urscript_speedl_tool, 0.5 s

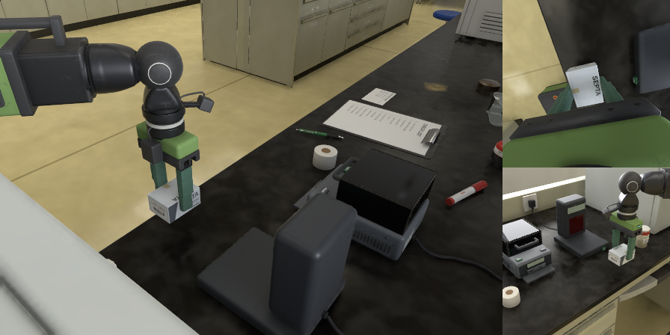R -135 468 574, 0 100 0, 77 0 -64, 58. Camera 548, 2 57 82, 100 -3 0

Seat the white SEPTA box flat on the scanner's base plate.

speedl(in_tool([0.001, 0.020, -0.002, 0.00, 0.00, 0.20]), a=5)
rq_move(144)
